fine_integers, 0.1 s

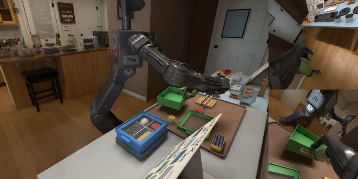R 306 -365 99, -20 38 -90, -43 79 43, 0, tips 14 40 124, 24 51 126, 6 54 126, -9 40 59, -21 40 53. L 445 348 218, -8 0 -100, -100 1 8, 45, tips 15 -6 125, 15 -88 126, 7 -44 74, -9 -40 66, -21 -39 59. Base. Camera -236 -1063 512, 26 88 -40, 96 -28 0
30637,-36491,9861,7306,-28721,-6471,0,1371,4002,12364,2427,5121,12562,610,5438,12557,-944,4026,5896,-2118,3980,5339,44525,34828,21811,21693,-21960,-876,4525,1480,-557,12492,1528,-8809,12569,655,-4356,7375,-946,-3982,6559,-2108,-3869,5942,0,0,0

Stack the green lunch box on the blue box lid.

30674,-36536,11200,7205,-28359,-7317,0,1809,6189,11478,2073,3962,12073,510,4123,11853,-945,4118,5695,-2109,4060,5210,44527,34852,21799,21693,-21957,-873,4549,1469,-588,12493,1449,-8800,12557,656,-4363,7302,-952,-3983,6557,-2088,-3866,5951,0,5,2
